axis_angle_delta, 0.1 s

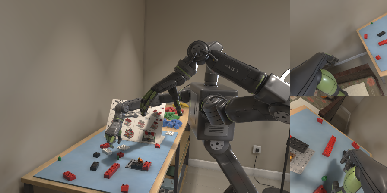R 507 -95 895, -2 -6 -100, 37 93 -6, 34, tips 15 13 109, 15 80 110, 7 44 74, -10 41 66, -21 39 59. L 276 403 1228, 0 0 -100, -100 0 0, 96, tips 15 12 123, 21 -106 124, 4 -106 125, -13 -107 122, -28 -104 102. Base. Camera 313 1139 1410, 3 -98 -18, -100 -3 3

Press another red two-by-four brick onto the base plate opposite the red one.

right position: 3.6 -3.6 -0.5; rotation: 0.06 -0.08 -0.99 4.0; gripper: 3.4; thumb: 0.0 0.0 0.0; index: 0.0 0.0 0.0; middle: 0.0 0.0 0.0; ring: 0.0 0.0 0.0; little: 0.0 -0.1 0.0
left position: 0.0 0.0 0.0
base: 0.0 0.0 0.0
